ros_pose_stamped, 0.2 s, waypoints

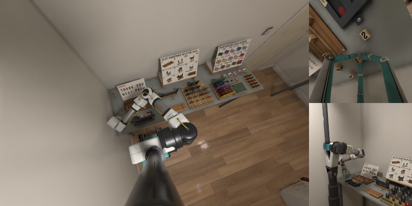R 372 241 22, 31 -3 -95, -37 92 -15, 16, tips 0 -19 199, 4 2 198, -17 10 199. Base. Camera 30 -18 1145, 34 -11 -93, -31 -95 0
pose: {position: {x: 0.3720, y: 0.2414, z: 0.0215}, orientation: {x: -0.200, y: 0.967, z: -0.046, w: 0.149}}
gripper: {position: 0.0158}
thumb: {thumb_x: 0.0000, thumb_y: -0.0187, thumb_z: 0.1988}
index: {index_x: 0.0041, index_y: 0.0025, index_z: 0.1976}
middle: {middle_x: -0.0167, middle_y: 0.0099, middle_z: 0.1990}
base: {forward: 0.0000, left: 0.0000, turn_left: 0.000}

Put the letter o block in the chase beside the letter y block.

pose: {position: {x: 0.3715, y: 0.2420, z: 0.0195}, orientation: {x: -0.200, y: 0.967, z: -0.045, w: 0.148}}
gripper: {position: 0.0012}
thumb: {thumb_x: 0.0000, thumb_y: -0.0152, thumb_z: 0.1978}
index: {index_x: 0.0040, index_y: 0.0021, index_z: 0.1975}
middle: {middle_x: -0.0119, middle_y: 0.0049, middle_z: 0.1972}
base: {forward: 0.0001, left: 0.0001, turn_left: 0.000}
